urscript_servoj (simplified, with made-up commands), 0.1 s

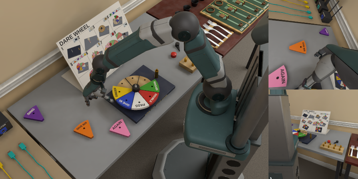R joints -12 23 108 33 1, 536 113 126, -36 -6 -93, 91 17 -37, 71, tips 15 -12 123, 15 105 124, 7 44 74. Torso joints 566. Base. Camera 154 829 1224, 18 -59 -78, -96 -29 -1
servoj([-0.2019, 0.4036, 1.8865, 0.5809, 0.0151])
rq_move(65)
set_thumb([0.015, -0.012, 0.123])
set_index([0.015, 0.105, 0.124])
set_middle([0.007, 0.044, 0.074])
set_torso([0.566])
set_base([0.000, 0.000, 0.0000])

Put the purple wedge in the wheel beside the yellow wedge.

servoj([-0.2015, 0.4312, 1.8529, 0.5702, 0.0415])
set_index([0.015, 0.106, 0.124])
set_middle([0.007, 0.044, 0.073])
